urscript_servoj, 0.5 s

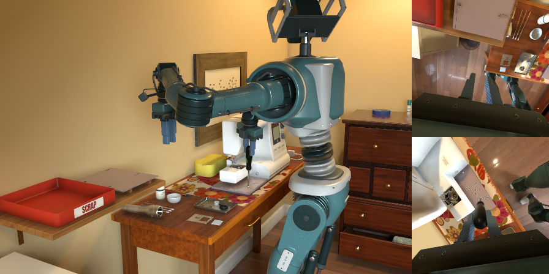R joints 91 40 -114 135 -111 88 31, 308 -176 952, 12 -24 -96, -91 36 -20, 25. L joints 79 76 -66 123 95 -103 46, 357 329 1098, 0 0 -100, -1 -100 0, 23. Torso joints 473. Base. Camera -393 1389 1382, 49 -85 -21, -87 -50 -2
servoj([1.5903, 0.6903, -1.9865, 2.3501, -1.9367, 1.5320, 0.5398]) # right
rq_move(196) # right
servoj([1.3781, 1.3338, -1.1476, 2.1430, 1.6590, -1.7923, 0.8033]) # left
rq_move(201) # left
set_torso([0.473])
set_base([0.000, 0.000, 0.0000])

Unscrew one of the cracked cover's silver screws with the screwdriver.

servoj([1.7049, 0.6505, -2.1027, 2.3444, -1.8998, 1.4303, -0.5432]) # right
rq_move(254) # right
servoj([1.3818, 1.3304, -1.1458, 2.1407, 1.6617, -1.7977, 0.8047]) # left
set_torso([0.471])
